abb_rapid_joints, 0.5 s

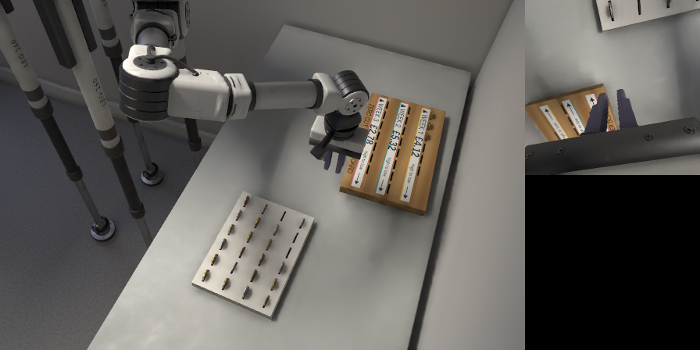R joints 59 109 -100 113 -76 74 132, 697 -31 102, 0 0 -100, -99 -14 0, 16. Torso joints 608. Base. Camera 897 -682 978, -30 51 -81, 86 51 0
MoveAbsJ [59.1,108.5,-100.1,112.8,-76.4,73.6,131.8], vmax, fine, tool0;
g_MoveTo 15.7;
Set_torso [607.8];
Set_base [0.0,0.0,0.0];

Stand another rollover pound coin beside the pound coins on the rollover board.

MoveAbsJ [78.9,107.8,-101.3,120.4,-79.9,71.7,120.8], vmax, fine, tool0;
Set_torso [608.7];
Set_base [0.0,-0.2,0.0];
